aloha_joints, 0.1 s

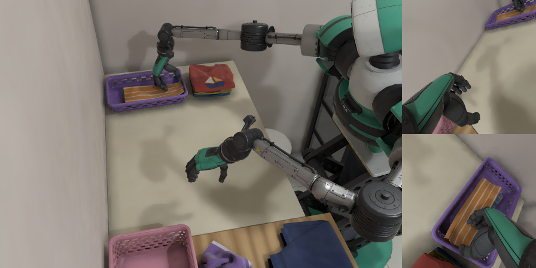R joints 88 39 -63 20 72 -81 -22, 591 -506 822, -51 1 -86, 86 2 -51, 52, tips 15 13 124, 21 81 125, 4 81 125, -13 81 122, -28 83 110. L joints 102 44 -94 104 70 -55 36, 567 69 904, 0 0 -100, -86 51 0, 60, tips 15 -9 124, 21 -85 125, 4 -84 126, -12 -85 122, -27 -87 109. Torso joints 197. Base. Camera 737 775 1772, -15 -70 -69, -98 20 0
[1.788, 0.769, -1.641, 1.811, 1.220, -0.966, 0.631, 0.63, 0.015, -0.009, 0.124, 0.021, -0.085, 0.125, 0.004, -0.084, 0.126, -0.012, -0.085, 0.122, -0.027, -0.087, 0.109, 1.535, 0.676, -1.101, 0.345, 1.264, -1.421, -0.382, 0.54, 0.015, 0.013, 0.124, 0.021, 0.081, 0.125, 0.004, 0.081, 0.125, -0.013, 0.081, 0.122, -0.028, 0.083, 0.110, 0.197, 0.000, 0.000, 0.000]

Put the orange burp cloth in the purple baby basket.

[1.789, 0.773, -1.640, 1.817, 1.221, -0.968, 0.633, 0.63, 0.015, -0.009, 0.124, 0.021, -0.085, 0.125, 0.004, -0.084, 0.126, -0.012, -0.085, 0.122, -0.028, -0.087, 0.110, 1.517, 0.724, -1.095, 0.438, 1.268, -1.427, -0.341, 0.55, 0.015, 0.013, 0.124, 0.021, 0.081, 0.125, 0.004, 0.081, 0.125, -0.013, 0.081, 0.122, -0.028, 0.083, 0.110, 0.197, 0.000, 0.000, 0.000]
